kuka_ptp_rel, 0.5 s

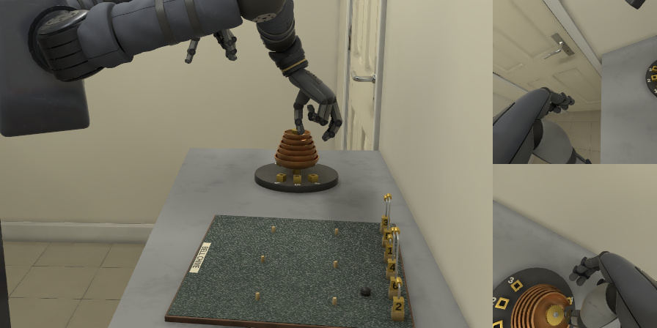R joints 111 34 -120 99 76 -77 108, 580 -204 120, -10 9 -99, 73 -67 -14, 39, tips 10 23 123, 23 77 125, 6 77 125, -10 40 66, -21 39 59. L joints 94 39 -74 122 66 -99 78, 484 104 247, 0 0 -100, -100 0 0, 96, tips 15 12 123, 21 -106 124, 4 -106 125, -13 -107 122, -28 -104 102. Torso joints 695. Base. Camera -247 -1460 491, 45 85 -29, 88 -47 0

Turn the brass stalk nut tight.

R: PTP_REL {A1 0.30, A2 -1.00, A3 -0.27, A4 0.95, A5 -0.99, A6 4.55, A7 -7.33}
R: GRIP(46.9)
R: SET_thumb({thumb_x 8.4, thumb_y -5.3, thumb_z 1.1})
L: PTP_REL {A1 -0.10, A2 0.12, A3 -0.03, A4 -0.10, A5 -0.06, A6 0.16, A7 -0.17}
